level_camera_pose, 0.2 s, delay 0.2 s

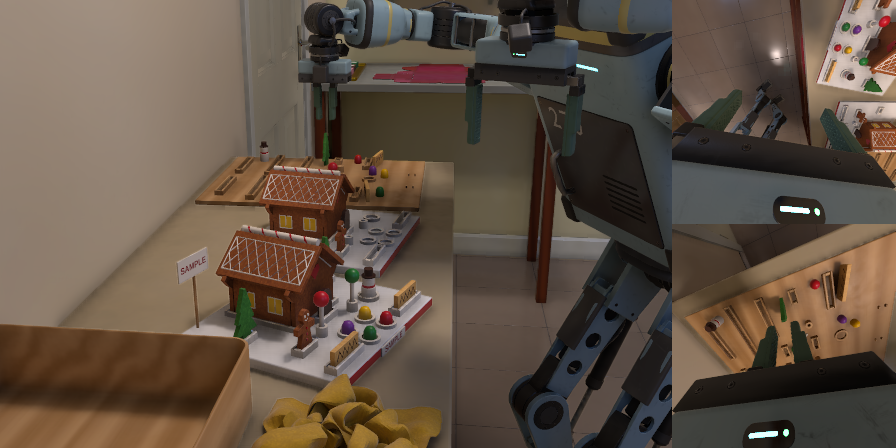R -28 372 1768, 0 100 0, 97 0 -25, 20. L 224 236 956, 0 100 0, -85 0 52, 110. Base. Camera 501, 0 34 94, 100 1 0
R493593692500600500597500475020 L556559489500600500415500552110 B500500500

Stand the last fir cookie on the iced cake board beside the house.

R493599691500600500597500474020
